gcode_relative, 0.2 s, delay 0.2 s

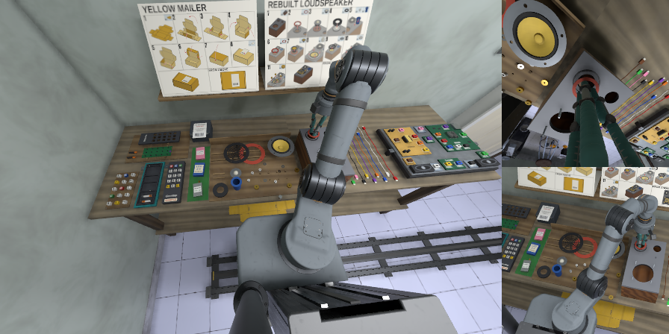R 572 -217 988, -1 0 -100, 99 -16 -1, 20. Base. Camera 8 161 1613, 52 -5 -85, -10 -100 0

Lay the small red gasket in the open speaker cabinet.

G91 G1 X0.2 Y-0.1 Z-3.1 A0.0 B0.0 C0.0 S20.2
